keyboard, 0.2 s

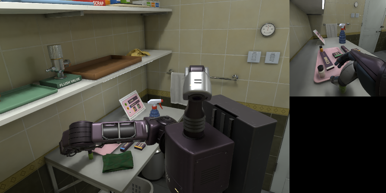R -336 635 916, -23 71 66, 90 -10 42, 31, tips 12 18 104, 20 62 105, 6 62 105, -8 34 55, -18 33 50. Base. Camera 1564, -2 37 93, 100 4 0

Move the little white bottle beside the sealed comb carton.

> a3 r3 w17 k9 q7 l6 x1
